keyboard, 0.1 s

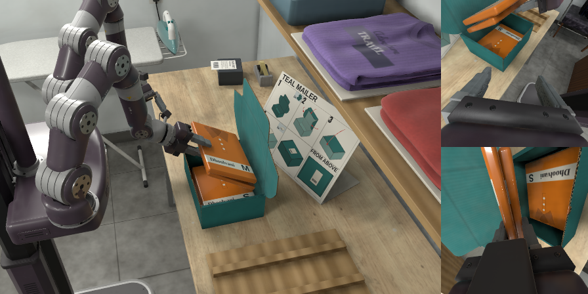R -53 964 1096, 80 57 21, -55 82 -15, 33. L -232 988 1273, 52 61 -60, -77 3 -64, 94. Base. Camera 1186, 0 66 75, 100 0 0

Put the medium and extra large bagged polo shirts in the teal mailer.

R> d4 f18 w1 l1 x32
